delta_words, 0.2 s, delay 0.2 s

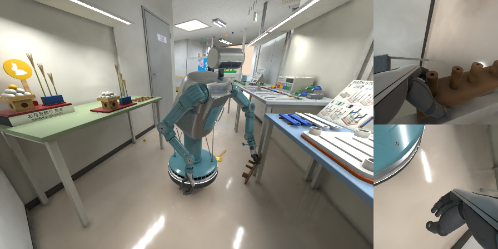R -37 767 708, -66 72 -21, 74 57 -36, 24, tips 15 27 124, 21 66 125, 4 66 126. L 631 755 1019, 52 81 -26, 45 0 90, 73, tips 15 -4 125, 22 -93 125, 4 -90 125. Base. Camera 1036, -1 37 93, 100 1 0

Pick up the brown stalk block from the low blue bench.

R open 1t500500500 L left 9 up 1 away 4 tipnear 1 tipright 2 close 15t502475498i499519500m500506499
